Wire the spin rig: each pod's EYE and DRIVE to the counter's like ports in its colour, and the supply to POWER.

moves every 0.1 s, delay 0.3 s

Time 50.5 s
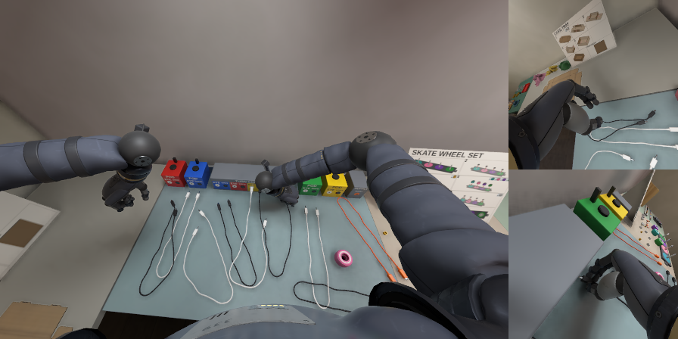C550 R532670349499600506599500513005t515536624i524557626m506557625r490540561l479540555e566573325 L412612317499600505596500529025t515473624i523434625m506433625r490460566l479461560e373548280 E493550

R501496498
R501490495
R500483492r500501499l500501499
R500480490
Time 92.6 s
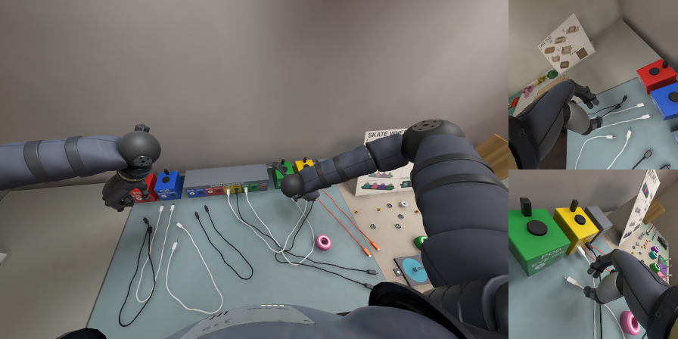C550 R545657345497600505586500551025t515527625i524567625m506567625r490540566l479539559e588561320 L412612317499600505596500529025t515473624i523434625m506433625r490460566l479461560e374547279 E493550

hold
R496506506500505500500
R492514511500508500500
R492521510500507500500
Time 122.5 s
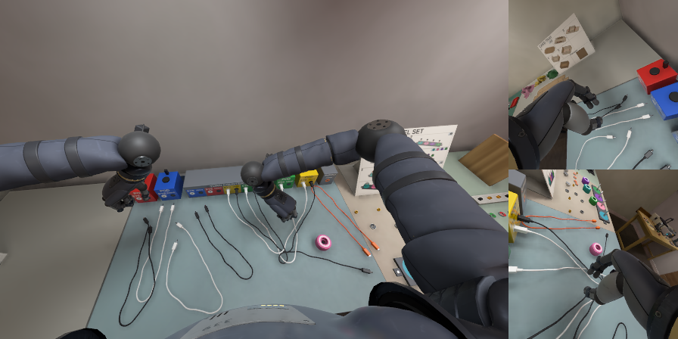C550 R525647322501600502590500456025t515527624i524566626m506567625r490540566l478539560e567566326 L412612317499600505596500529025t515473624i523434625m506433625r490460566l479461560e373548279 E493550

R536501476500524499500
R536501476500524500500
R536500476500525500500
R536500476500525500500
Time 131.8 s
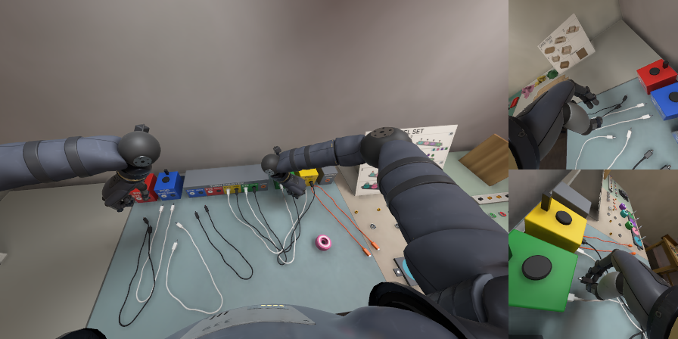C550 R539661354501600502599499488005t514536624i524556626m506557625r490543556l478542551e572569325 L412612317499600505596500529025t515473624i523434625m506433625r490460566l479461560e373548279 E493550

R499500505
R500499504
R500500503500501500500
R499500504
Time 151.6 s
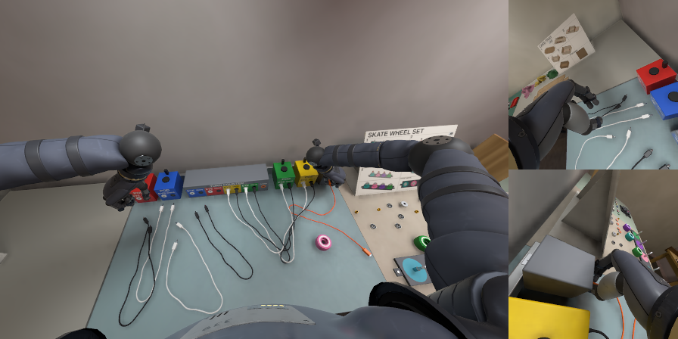C550 R584661367507600505599493490006t513535624i525556626m506556625r490542557l478541551e595568316 L412612317499600505596500529025t515473624i523434625m506433625r490460566l479461560e374547280 E493550

R502476481t500496500m500503500r500500502
R504475471t500499500r500500502
R504479468t500501500m500499500r500500502l500500501
R503485471i500499500r500500502
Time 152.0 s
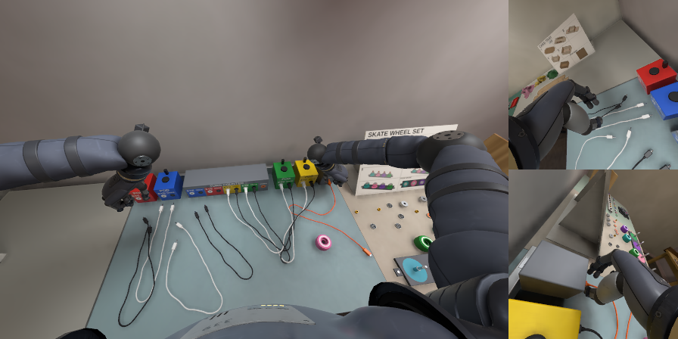C550 R584655364508600505599493490026t515526625i524567626m506567625r490541562l479539559e597564315 L412612317499600505596500529025t515473624i523434625m506433625r490460566l479461560e373547279 E493550

R502490479
R502494486r500500501
R501497493
R500499497
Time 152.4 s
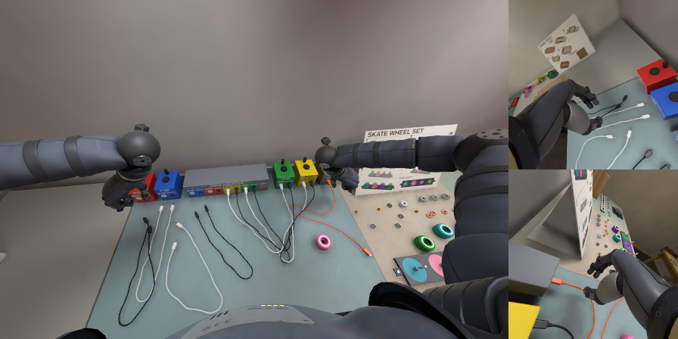C550 R586647353507600506599493490026t515526624i524567626m506567625r490541565l479539560e606559308 L412612317499600505596500529025t515473624i523434625m506433625r490460566l479461560e373547280 E493550

hold
hold
hold
R502501493500506500500
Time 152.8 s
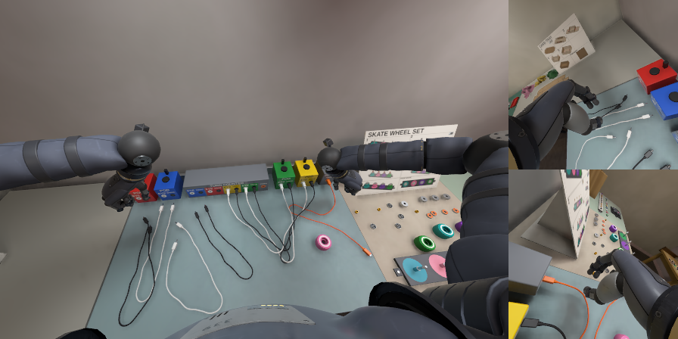C550 R586646349508600505599493490025t515527625i524566626m506567625r490541565l479539560e609558306 L412612317499600505596500529025t515473624i523434625m506433625r490460566l479461560e373547280 E493550

R503501485500513500500
R504501481500520501500
R505501480500526501500
R505501480500528501500
R504500481500528501500
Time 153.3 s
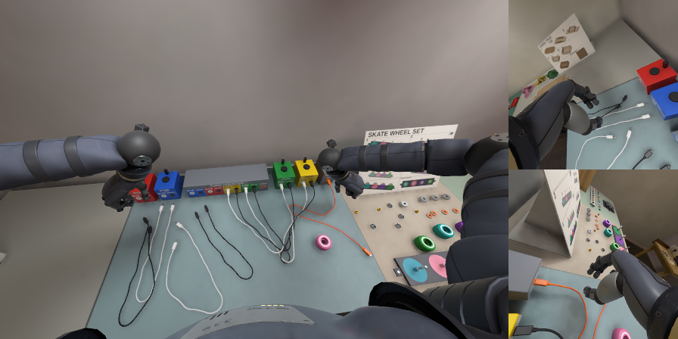C550 R587646344508600504597493476025t515527625i524566626m506567625r490541566l479539560e610558305 L412612317499600505596500529025t515473624i523434625m506433625r490460566l479461560e373547279 E493550

R504501483500528501500e505500495
R504501484500527501500
R504500485500527501500
R504501484500528501500
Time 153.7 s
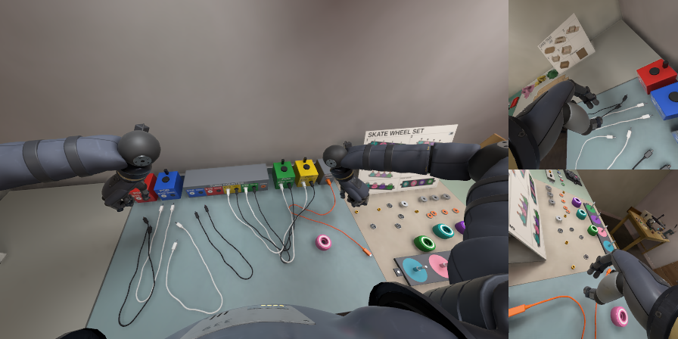C550 R589646336508600501578495438025t515527625i524566626m506567625r490541566l479539560e612560303 L412612317499600505596500529025t515473624i523434625m506433625r490460566l479461560e373547279 E493550

R504501485501528500500
R504501485501527500500
R503501485501527501500
R503500485500528501500
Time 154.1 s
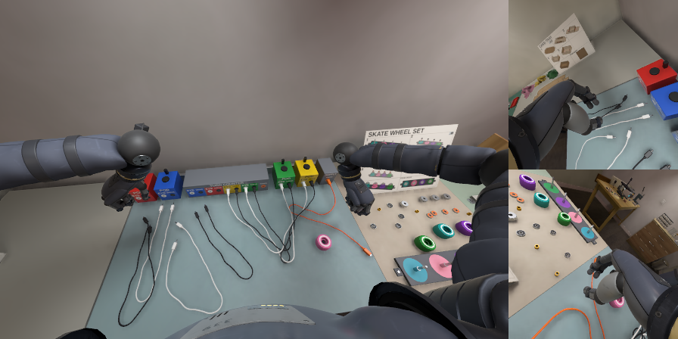C550 R591646330507600499551496414025t515527625i524566626m506567625r490541566l479539560e615561299 L412611317499600505596500529025t515473624i523434625m506433625r490460566l479461560e373547279 E493550

R504501486500528501500
R504502485501527500500
R504502485501527500500
R503502485501528500500e512495479
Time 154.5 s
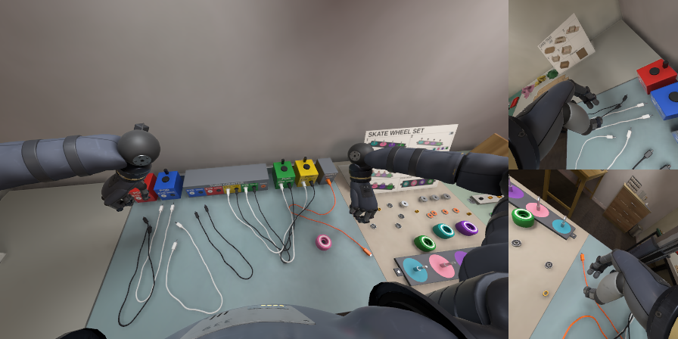C550 R592647322506600497505497400025t515527625i524566626m506567625r490541566l479539560e620562293 L412611317499600505596500529025t515473624i523434625m506433625r490460566l479461560e373547279 E493550

R503503485501528500500
R504503485501527500500
R504504483501527500500
R504506483501528500500
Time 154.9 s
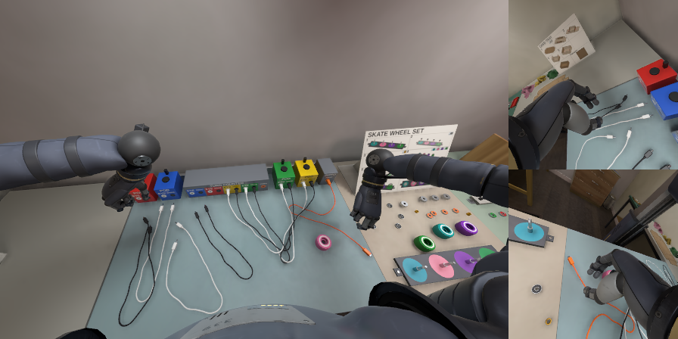C550 R593648316505600496468498405025t515527625i524566626m506567625r490541566l479539560e626561284 L412612317499600505596500529025t515473624i523434625m506433625r490460566l479461560e373547279 E493550

R504508483501528500500
R505510483501527500500
R504513485501524500500
R503516488500520500500
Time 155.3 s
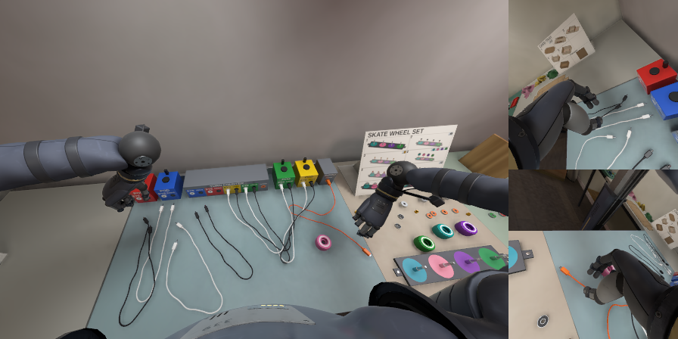C550 R595650309504600496432500427025t515527625i524566626m506567625r490541566l479539560e631560271 L412612317499600505596500529025t515473624i523434625m506433625r490460566l479461560e373548280 E493550

R502517492500512500500
R502516496
R501510498500501500500
R500504500
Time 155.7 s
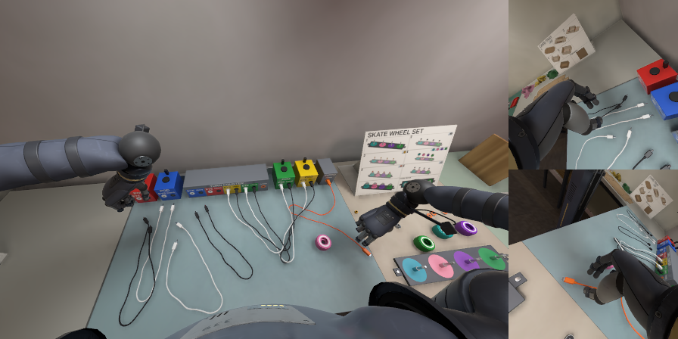C550 R597656303503600495410501457025t515527625i524566626m506567625r490541566l479539560e633559262 L412612317499600505596500529025t515473624i523434625m506433625r490460566l479461560e373548280 E493550

hold
R500500499
hold
hold
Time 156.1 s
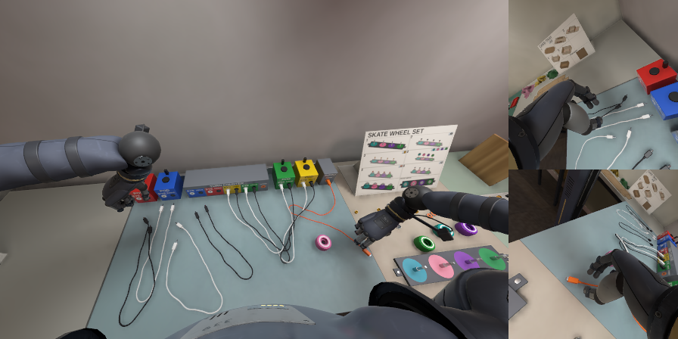C550 R597661302503600495408501461025t515527625i524566626m506567625r490541566l479539560e633559262 L412612317499600505596500529025t515473624i523434625m506433625r490460566l479461560e373548279 E493550

hold
R504504493500493500500
R507509487500488500500
R506512489500490500500
R504512494500493500500
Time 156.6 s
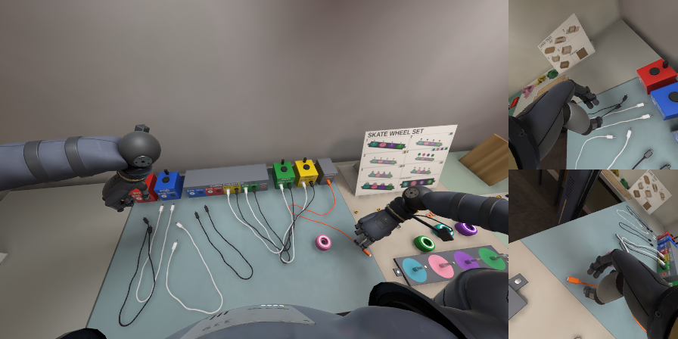C550 R597661302503600495408501461025t515527625i524566626m506567625r490541566l479539560e633559262 L412612317499600505596500529025t515473624i523434625m506433625r490460566l479461560e373548280 E493550

R502513497
R501512499
R500509500
R500505500
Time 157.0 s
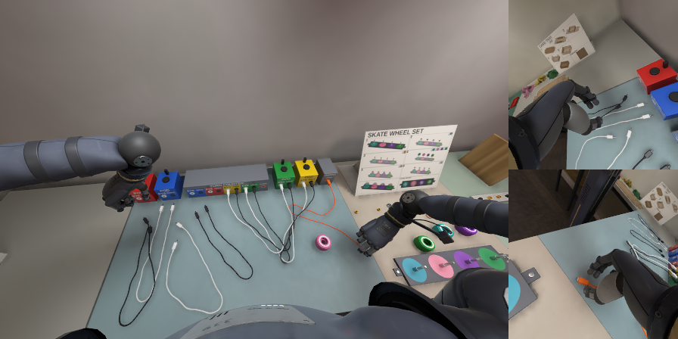C550 R600665297503600496415501448025t515527625i524566626m506567625r490541566l479539560e633561265 L412612317499600505596500529025t515473624i523434625m506433625r490460566l479461560e373548280 E493550

R500502500
hold
hold
Rt500505500i500494500m500496501
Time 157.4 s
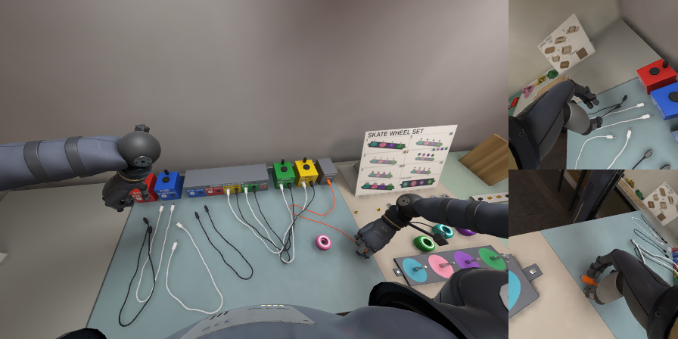C550 R600669297503600495415500447025t515527625i524566626m506567625r490541566l479539560e632562267 L412612317499600505596500529025t515473624i523434625m506433625r490460566l479461560e373548280 E493550

R500500500
Rt500505500i500494500
Rt500505500i500494500m500495500
Rt500505500i500494500m500494500
Rt500505500i500493500
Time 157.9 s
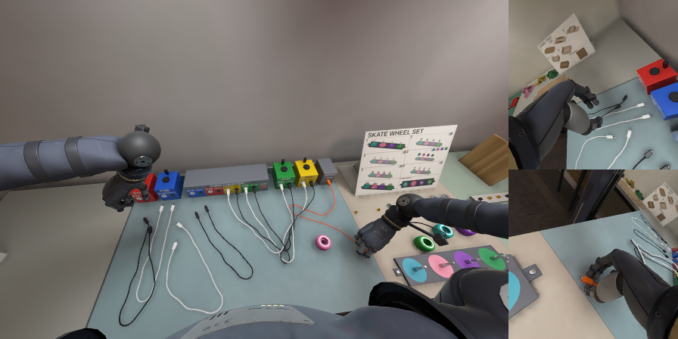C550 R600669297503600496415500447018t515530625i524562626m506564625r490541566l479539560e632562267 L412612317499600505596500529025t515473624i523434625m506433625r490460566l479461560e373548280 E493550

Rt500500499i500498499m500495500
R501500501t500504498i499496498m500499499
R500496501t501512497i498494498m500497498r500500499l500500498
R499490501t502519494i498492497m500495497r500500497l501500497
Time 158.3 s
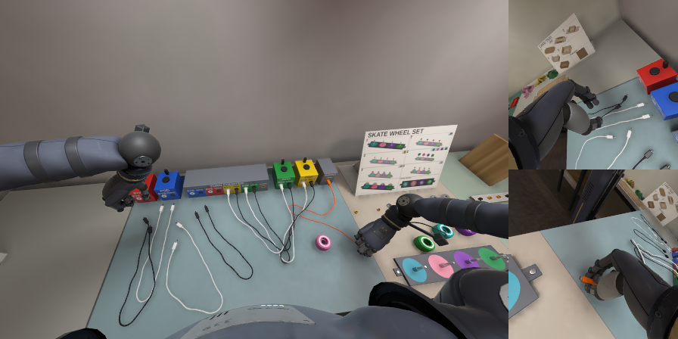C550 R600669297503600496415500447008t515534625i525556627m506558626r490541566l479539560e632562267 L412612317499600505596500529025t515473624i523434625m506433625r490460566l479461560e373548280 E493550

R498483502t502514496i498493498m500495498
R498481502i498492497r500500497l501501497
R498487501r500500497
Rl500500498
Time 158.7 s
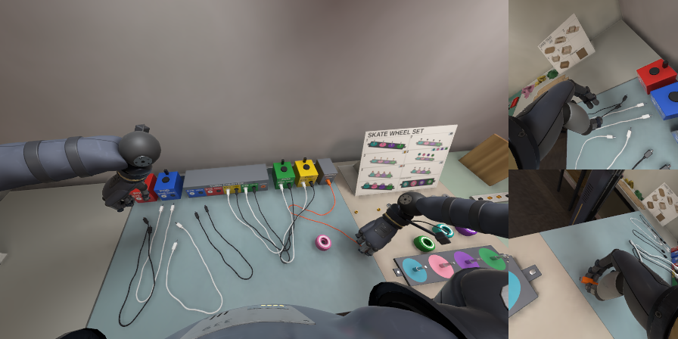C550 R600666297503600496415501447006t515535624i524556626m506558625r490540564l479539558e632561265 L412612317499600505596500529025t515473624i523434625m506433625r490460566l479461560e373548279 E493550

Rr500500497l500500498
hold
R500498500500499500500r499501497l500501498
R500486500500497500500
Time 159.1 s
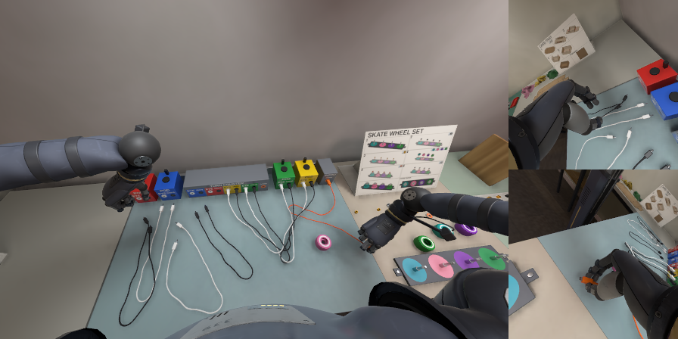C550 R599662298503600496415501447006t515535624i524556626m506558625r491540560l479540555e633560263 L412612317499600505596500529025t515473624i523434625m506433625r490460566l479461560e373548280 E493550

R499473501500495500500
R496463506500489500500r500501498l500501498
R492457512499483500500t502513496i498491497m500494497
R487462522499480499500t502515495i498490497m499493497r500501499
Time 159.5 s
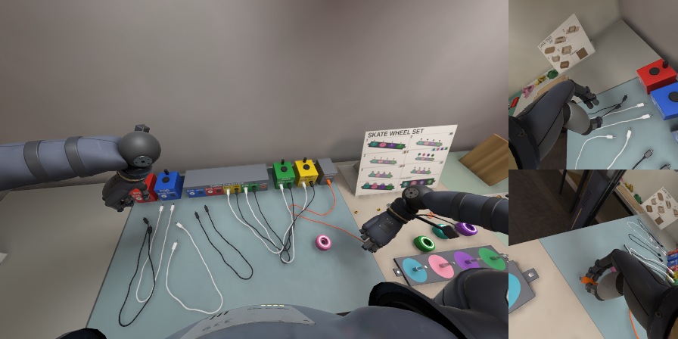C550 R599658298503600496417500445006t515535624i524556626m506558625r490541558l479541553e633559262 L412612317499600505596500529025t515473624i523434625m506433625r490460566l479461560e373548279 E493550

R482472530498479499500t502517494i498489496m499492496r500502499
R479482534498478499500t502518494e487504547
R479490535499477499500e482501551
R479494535499477499500t502513496i498492497m500494498e479503548
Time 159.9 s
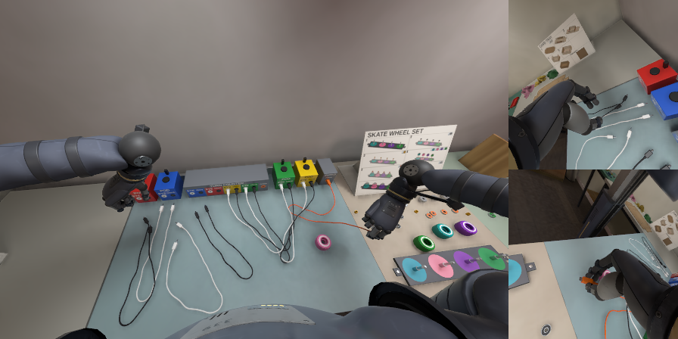C550 R595641305505600496434501425006t514535624i524556626m506558625r490542556l478542551e633558263 L412612317499600505596500529025t515473624i523434625m506433625r490460566l479461560e373548280 E493550

R479497533499477499500e476504546
R478500531499477499500
R478500530499476499500
R477500528500476499500
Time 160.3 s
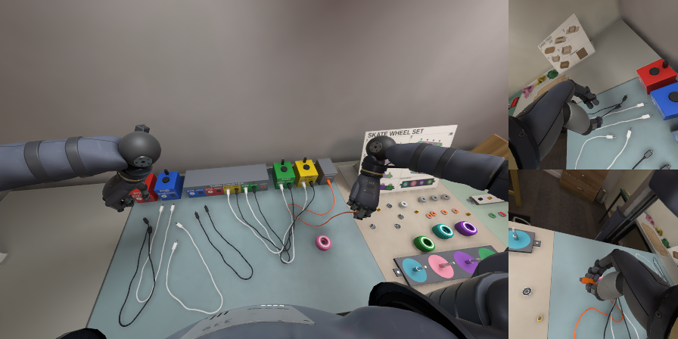C550 R586637320507600496463499407006t514535624i525555626m506557625r490543555l478542551e626560283 L412612317499600505596500529025t515473624i523434625m506433625r490460566l479461560e373548280 E493550

R476500526500477499500
R473500522500477499500
R470500518500476498500
R467500513500476498500
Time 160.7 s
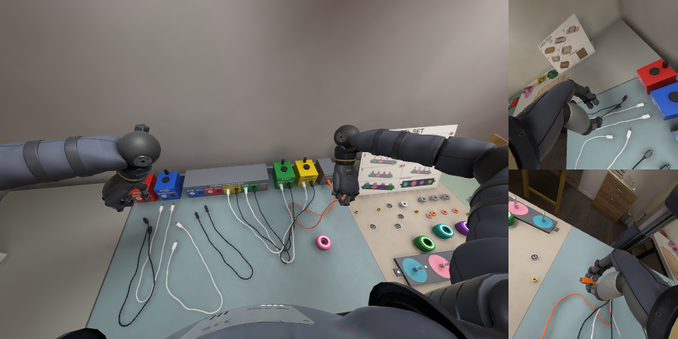C550 R576637334510600498499498400006t514535624i524555626m506557626r490543555l478542551e614561301 L412612317499600505596500529025t515473624i523434625m506433625r490460566l479461560e373547279 E493550

R465500507500477499500e467493523
R464500501500477499500e470488519
R465499497501477499500e470491517
R465500491501477499500e470490515
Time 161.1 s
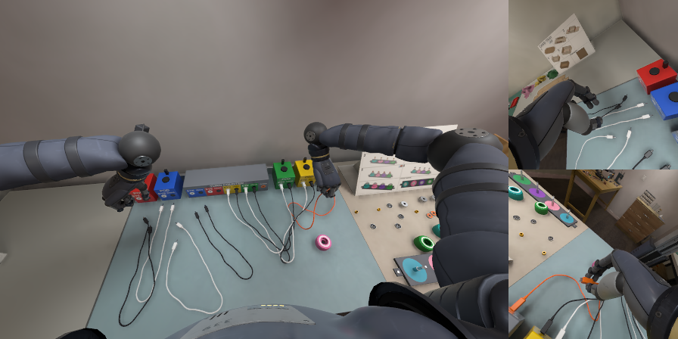C550 R562637341512599501535497406006t514535624i524555626m506557626r490543555l478542551e599562313 L412612317499600505596500529025t515473624i523434625m506433625r490460566l479461560e373548279 E493550

R465500488500477499500t502514496i498491497e469488514
R465501486500477499500i498492497
R464503485500477499500t503515495i498491497m500493497
R462506486501477499500
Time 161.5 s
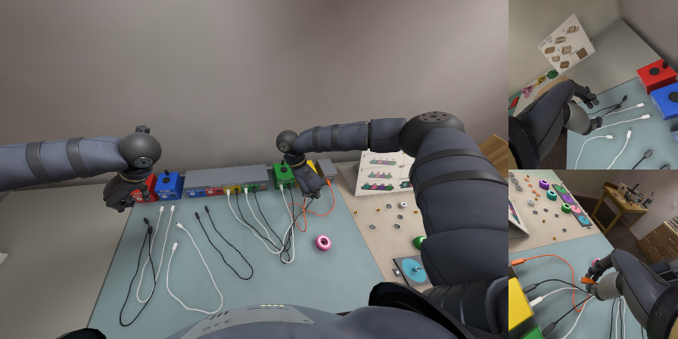C550 R547638339512599506565497424006t514535624i524555626m506557626r490543555l478542551e586558321 L412613317499600505596500529025t515473624i523434625m506433625r490460566l479461560e373548280 E493550

R462511487501478499500t502514496
R462518490500478500500
R463525494500479500500
R469529499501482499500
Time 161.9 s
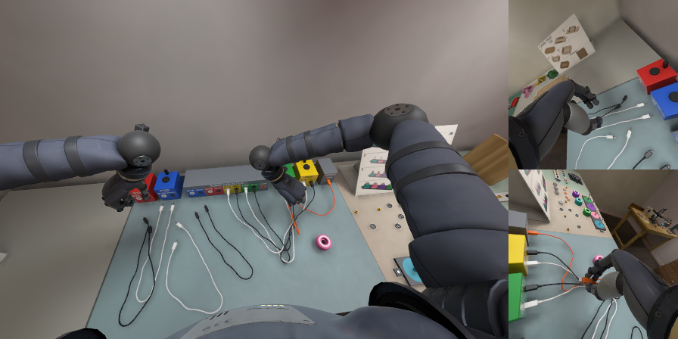C550 R530639333511599511588496452006t514535624i525555626m507557626r490543555l478542551e571556326 L412612317499600505596500529025t515473624i523434625m506433625r490460566l479461560e373547280 E493550

R477530502501485500500t503516495i497491497e473522498
R485524503501490500500t503517494m499492496
R491516503501494500500t503519493i497489496m499491496
R496509502t503517494i497490496m499492496
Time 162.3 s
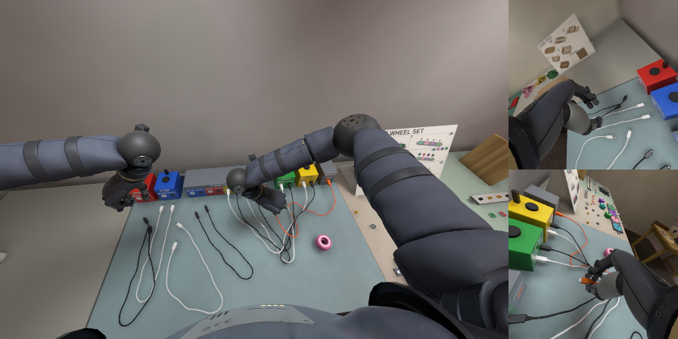C550 R515650331508599515598495480006t514535625i525555626m507557626r490543555l478542551e554563328 L412612317499600505596500529025t515473624i523434625m506433625r490460566l479461560e373548280 E493550

R499503501500499501500t502514495i498491496m499493497
Ri498491497
R500500500500500500500m500493497
Rt503515496
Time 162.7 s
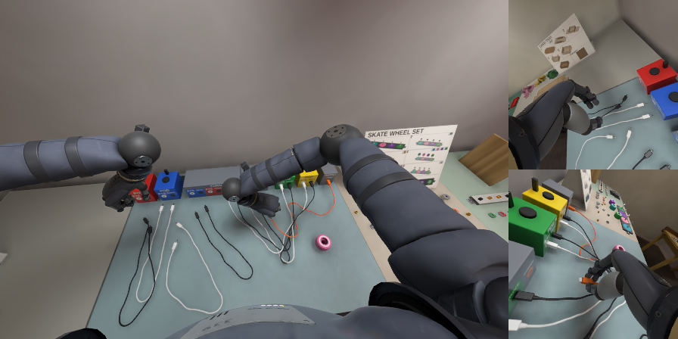C550 R511657333507598516599495488006t514535625i524555626m506557625r490543555l478542551e548569327 L412612317499600505596500529025t515473624i523434625m506433625r490460566l479461560e373548280 E493550

hold
hold
R499502510499501500500
R498504520497501500500
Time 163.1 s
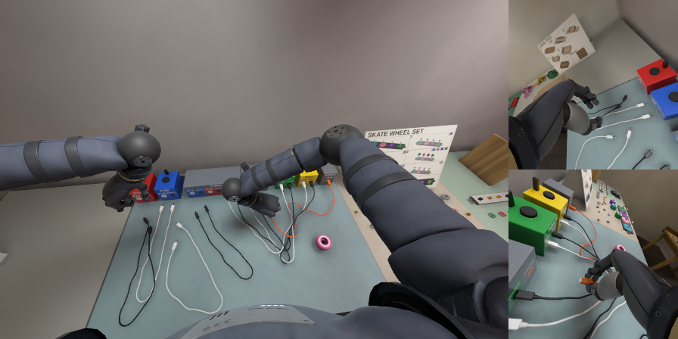C550 R511657333507598516599495488006t514535625i525554626m507557625r490543555l478542551e548569327 L412612317499600505596500529025t515473624i523434625m506433625r490460566l479461560e373548280 E493550

R497506527496502500500
R496507531496502500500
R496507531496502500500t502516495
R496506529497502500500t503518494i497490496m499492496
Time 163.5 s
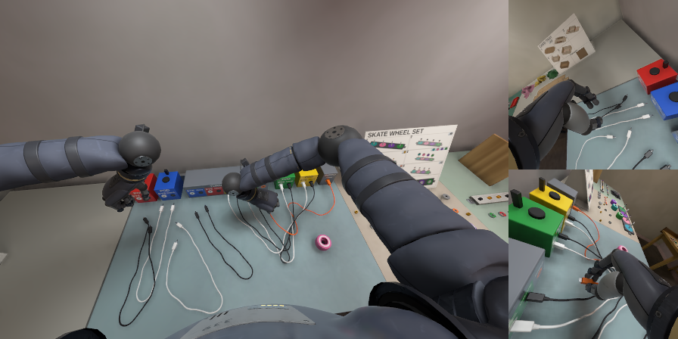C550 R511658338507599513599495487006t514535625i525555626m507557625r490543555l478542551e547570327 L412612317499600505596500529025t515473624i523434625m506433625r490460566l479461560e373548280 E493550

R497504523498501500500t503520493i496489496m499491496
R498501517499500500500
R498500512
R499500508t503518494i498490496
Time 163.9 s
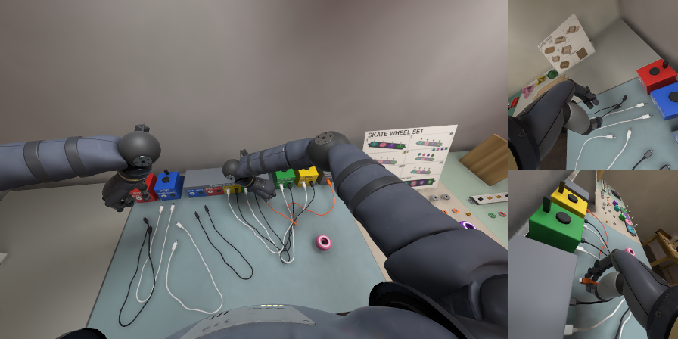C550 R509661351508599507598494484006t514535625i525554626m506557625r490543555l478542551e542573326 L412612317499600505596500529025t515473624i523434625m506433625r490460566l479461560e373548280 E493550

R499500505t503515495i498491496m500493497
R499500504501501500500
R499500504500502500500i498491497
R499499504500502500500t503517495i498490497m499492497
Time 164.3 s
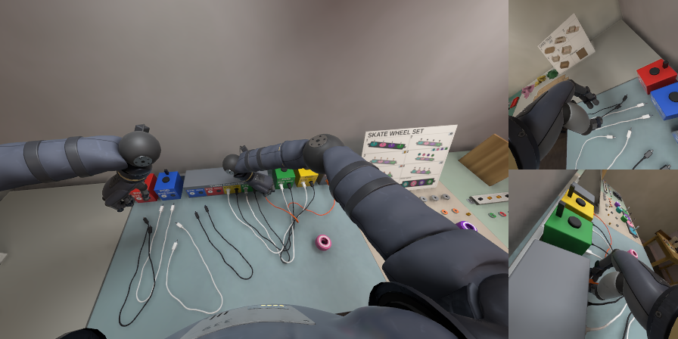C550 R509661356508600506598493484005t513535625i524555626m506557625r490543555l478542551e539574325 L412612317499600505596500529025t515473624i523434625m506433625r490460566l479461560e373548280 E493550

R499499506501503500500t503518494i497489496m499491496
R499500509501504500500t504520493i497488495m499490495e495506498
R498500511501504500500e494509497
R497500512501505500500e495508495
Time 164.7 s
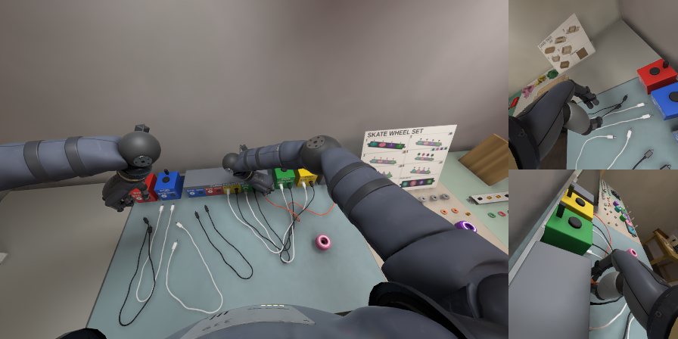C550 R508661357508600505598493482005t513536625i525555627m506558626r490543555l478542551e537575325 L412612317499600505596500529025t515473624i523434625m506433625r490460566l479461560e373548280 E493550

R496500514502505501500e491507497
R495500515502504501500e491506496
R494500515502505501500e489507495
R494501516502505501500e487507495
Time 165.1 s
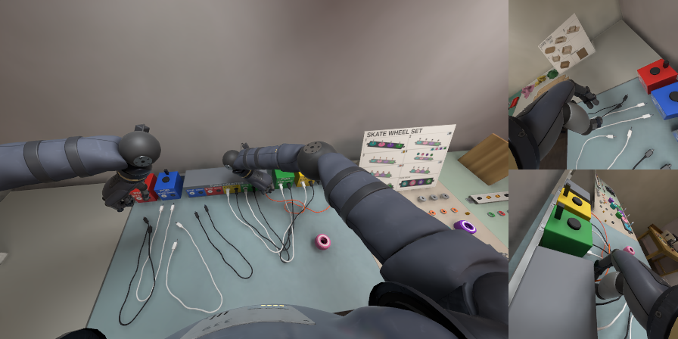C550 R508662359509600504596492474004t509540623i525555626m506563627r490543555l478542551e535578324 L412612317499600505596500529025t515473624i523434625m506433625r490460566l479461560e373548281 E493550

R495501517502501500500e490504496
R496500518501498500500e493503497
R495499519500501501500e490503496
R495498519500506501500e485503495
